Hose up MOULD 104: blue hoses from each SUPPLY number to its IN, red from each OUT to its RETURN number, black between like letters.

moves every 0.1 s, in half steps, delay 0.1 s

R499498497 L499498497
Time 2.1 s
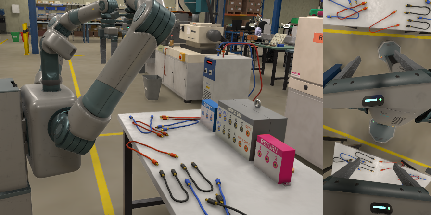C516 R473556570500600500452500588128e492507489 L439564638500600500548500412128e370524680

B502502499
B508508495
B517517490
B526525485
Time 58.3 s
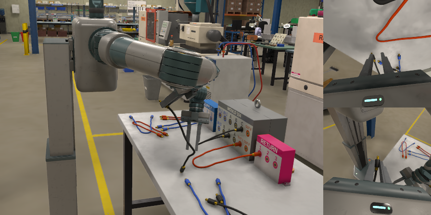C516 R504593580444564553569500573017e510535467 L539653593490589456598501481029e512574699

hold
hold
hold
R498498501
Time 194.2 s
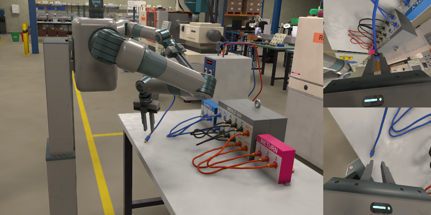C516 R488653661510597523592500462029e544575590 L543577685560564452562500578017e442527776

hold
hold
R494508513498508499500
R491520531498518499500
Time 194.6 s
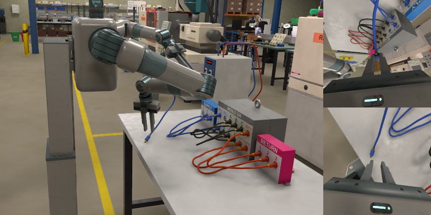C516 R488654662510597523591500459029e543575590 L543577685560564452562500578017e441527776

R485538552496528501500
R483550564495534503500
R487560557498528501500
R495560538500518500500
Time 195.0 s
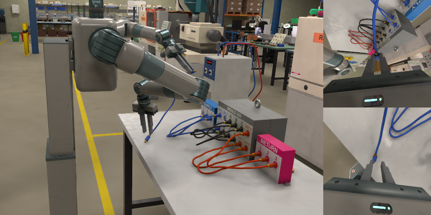C516 R485661671512598518584499445029e536583599 L543577685560564452562500578017e441527776

R501554519
R504542507502504501500
R503524503
hold
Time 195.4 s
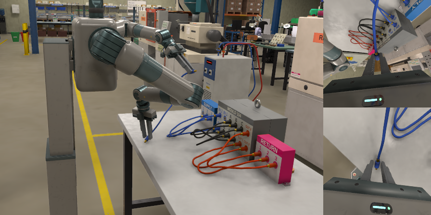C516 R486670674513598518581500442029e532588599 L543577685560564452562500578017e442527776

R498502499
Re503492505
R497498497500500500471
hold
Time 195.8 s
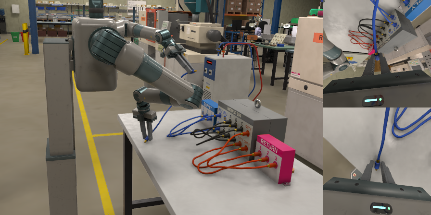C516 R486670674513598518581500442017e532587600 L543577685560564452562500578017e441527776

hold
hold
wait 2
R499484498500498500500 L497500512499494502500
R501466498500496500500 L497502530501488504500
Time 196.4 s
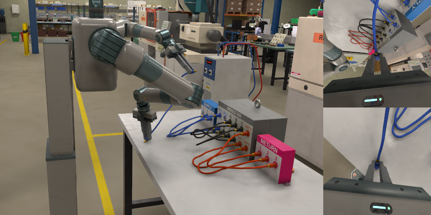C516 R486669674513598518581500442017e533587600 L543577686560564453562500579017e441527776

R507436498498484501500 L495506559504480507500
R515412498493468504500 L494510584506474508500
R528392498488446505500 L492514606507468511500
R540382499484430506500 L492514619507464511500e443500510
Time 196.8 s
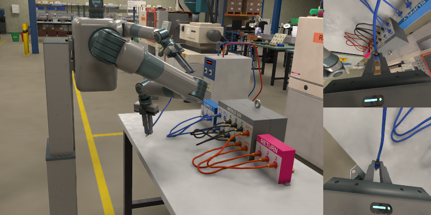C516 R489654674508598516592499461017e538576601 L542579701563569465548501588017e434528777

R552378499482420505500 L492514625507460512500e450496506
R561378499480414504500 L491512629506458514500e457496504
R565382498480412503500 L492514627506456514500e466498502
R569386500479412500500 L495520624506456516500
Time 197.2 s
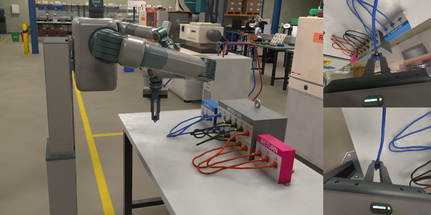C516 R498636674500600507600499505017e546553601 L541582721564574481528501596017e425528778

R578400498480412496500 L497534616506454516500
R586416498481412492500 L500550604503452518500
R599438498482412490500 L505574583503452518500
R611456497483412487500 L510594559501452517500
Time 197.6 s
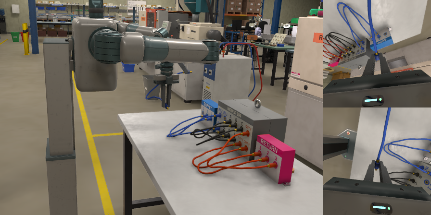C516 R513621674503600496584500554017e548537602 L541590740559581499500501600017e426529778

R621474498486412485500 L513612535499456516500e567520493
R630486499488412484500 L517622520500462515500
R632494499491412483500 L516628509499472510500
R632498499493412481500 L518630503500480506500
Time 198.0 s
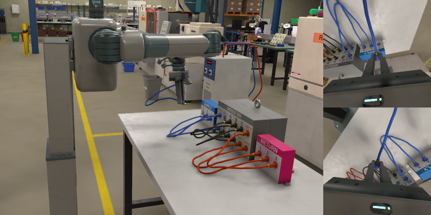C516 R535618675515599493546500589017e548531600 L544611746550586512477500597017e437534777

R627510500496410480500 L518628503499488504500e559552484
R622520503498412479500 L520628504499492502500e555552483
R615540507500418479500 L525624505e554554480
R607560511501430482500 L529618507e552558478
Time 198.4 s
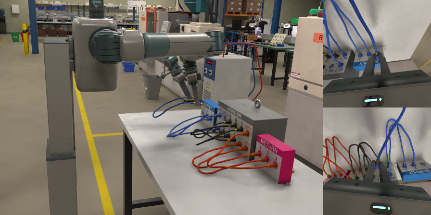C516 R559622676529596503490500600017e551531594 L549636747548587514471500596017e447543774

R596582514501448488500 L533606508e553552476
R585594517502468492500 L535592508
R572586517 L535570508
R556568515 L533550508
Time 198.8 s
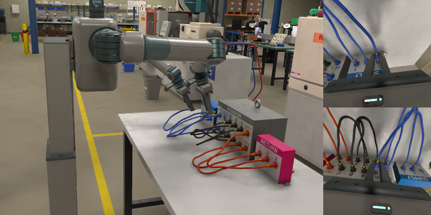C516 R573636679532594509472500596017e551540593 L555651749547587514471500596017e455551770

R538542511502498499500 L525526505
R521522506 L516512503
R510508501 L508502500
R502500499 L502498499
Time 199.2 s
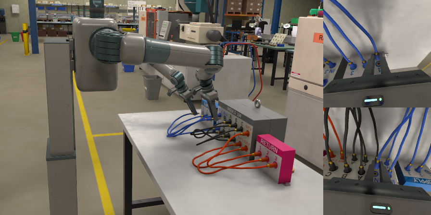C516 R579642680532594510471500596017e550545595 L558655750548587514471500596017e458554768

hold
hold
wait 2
R510498501 L512496501502502499500
R522498502498500499500 L526496505
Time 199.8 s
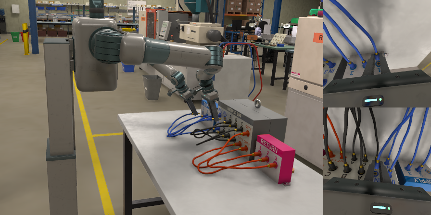C516 R579642681532594510471500596017e550545595 L559655750548587514471500596017e458554768

R528498504 L531496507
R524498503 L527496508
R520498504 L520496504
R516496503 L516496503
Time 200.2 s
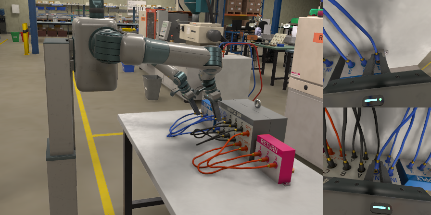C516 R584642682532594509471501596017e549546597 L564655752548586515471500596017e462554767

L510496501
R504496499
hold
hold
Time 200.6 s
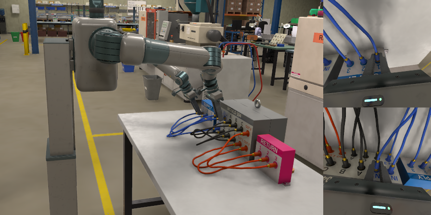C516 R585642682533594509471501596017e549547598 L565655752548587514471500596017e463554766

hold
R514498502 L516496503e519498491
R529498507 L531496507e532498484
R543498511 L545496511e542498479
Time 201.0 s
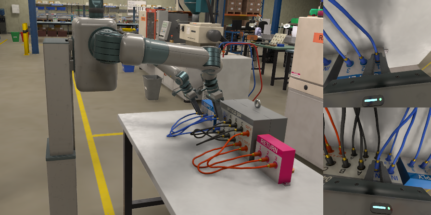C516 R586642683532594509472501596017e548547599 L566655752548587514471500596017e465554765

R552498513 L552496513
R552500513503498497500 L554496514
R548500514
R527500508 L529496509
